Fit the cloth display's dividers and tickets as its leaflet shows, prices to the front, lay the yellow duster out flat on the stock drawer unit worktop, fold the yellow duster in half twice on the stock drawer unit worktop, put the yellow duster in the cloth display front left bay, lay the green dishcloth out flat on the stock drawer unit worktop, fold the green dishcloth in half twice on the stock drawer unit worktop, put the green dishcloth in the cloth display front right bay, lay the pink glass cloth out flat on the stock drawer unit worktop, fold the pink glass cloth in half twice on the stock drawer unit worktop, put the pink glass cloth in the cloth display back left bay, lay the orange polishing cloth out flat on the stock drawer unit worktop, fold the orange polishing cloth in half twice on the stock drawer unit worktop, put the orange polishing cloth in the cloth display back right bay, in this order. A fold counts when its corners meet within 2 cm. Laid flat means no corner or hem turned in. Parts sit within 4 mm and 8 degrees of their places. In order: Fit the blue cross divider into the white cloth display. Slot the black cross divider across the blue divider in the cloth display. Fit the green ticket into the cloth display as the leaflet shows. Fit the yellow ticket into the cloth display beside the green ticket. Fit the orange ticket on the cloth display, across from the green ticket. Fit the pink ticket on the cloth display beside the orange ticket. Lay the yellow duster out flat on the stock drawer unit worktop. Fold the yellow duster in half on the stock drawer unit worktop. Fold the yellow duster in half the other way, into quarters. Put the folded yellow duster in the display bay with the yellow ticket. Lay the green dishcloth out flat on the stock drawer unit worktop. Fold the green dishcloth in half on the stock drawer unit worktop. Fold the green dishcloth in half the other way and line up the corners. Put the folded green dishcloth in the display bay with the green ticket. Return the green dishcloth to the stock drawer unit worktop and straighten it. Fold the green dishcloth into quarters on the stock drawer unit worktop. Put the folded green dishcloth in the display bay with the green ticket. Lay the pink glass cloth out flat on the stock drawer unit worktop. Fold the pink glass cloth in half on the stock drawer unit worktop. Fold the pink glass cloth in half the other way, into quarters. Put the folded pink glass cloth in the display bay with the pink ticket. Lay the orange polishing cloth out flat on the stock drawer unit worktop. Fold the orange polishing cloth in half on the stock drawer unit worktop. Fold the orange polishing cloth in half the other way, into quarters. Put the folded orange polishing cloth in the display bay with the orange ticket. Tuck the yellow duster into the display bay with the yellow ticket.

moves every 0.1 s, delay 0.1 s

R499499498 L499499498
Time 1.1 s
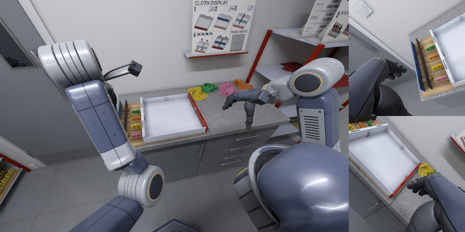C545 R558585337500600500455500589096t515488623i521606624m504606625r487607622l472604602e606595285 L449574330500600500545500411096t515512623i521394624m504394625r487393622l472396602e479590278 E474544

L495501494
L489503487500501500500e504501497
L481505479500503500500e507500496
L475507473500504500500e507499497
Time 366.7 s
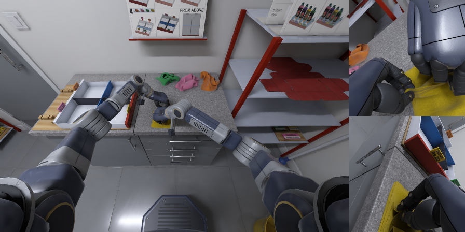C552 R480653357502595530402497518000t513539624i524549625m505553625r490542559l478540553e568610296 L481652381506600501401506489000t518455622i524441626m505445624r490460559l478459553e430590308 E500552

R488499500498497502500t502495500i500511500m501506500 L488500498499500504500t497515503i500496500m502491502e498493503
R488500500499498501500t501488500i499516498m500512500r500500502l500500502 L489499498500500503500t499514501i500491500m501489501r500500502l500500502e496494502
R489499499499499501500t500496500i499504500m500503500r500500502 L489498498t500504500i500497500m500497500
R491497499499499501500t500490500i500508500m500510500 L491497498500500501500t500503500i500496500m499497500r500500501l501500502
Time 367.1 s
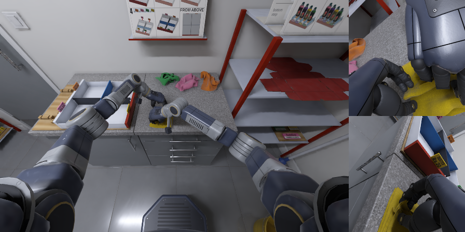C552 R474653357499596527401495514019t515531624i524565625m507564625r490541565l479539559e564609298 L476652381501600500401501488027t515475625i524433625m507432626r490460565l478460557e428588308 E500552

R494496499i500505501 L493496498500499501500
R499493498t500494500 L496493499500498501500m500499500
R504490497500501500500 L499491499500498500500l500501501
R507488497 L501489499500498500500
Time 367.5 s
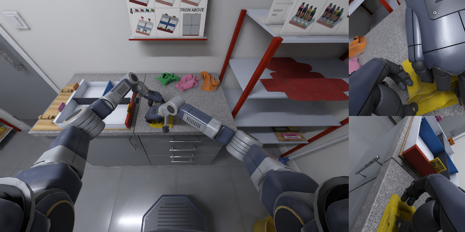C552 R472651357499596526401495514032t515524624i524571625m507571625r490540566l479539559e563608299 L473650381500600500401500487030t515476625i524431625m506431625r490460566l479460558e426588308 E500552

R508489497500501500500 L502488499500498500500
R507489497500502500500e506495502 L501488499500497500500
R506490497 L501489500
R505491498 L501491500500498500500
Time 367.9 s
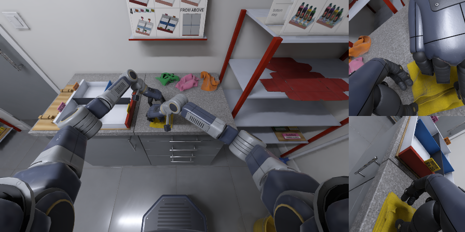C552 R475646356499596526401495516034t515523624i524571625m507572625r490540566l479539559e566607299 L473645381500600500401500483030t515476625i524431625m506431625r490460566l478461559e424587307 E500552

R504494498 L501493499
hold
hold
hold
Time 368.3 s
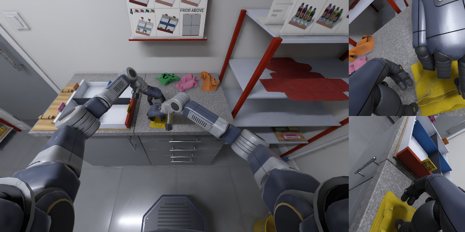C552 R477644356499596526401495516034t515523624i524571625m507572625r490540566l479539559e567607299 L473643382500600500402500481030t515476625i524431625m506431625r490460566l478461559e423586307 E500552

R500499499
hold
R501499499 L501500498
hold
R501499498 L501499498
hold
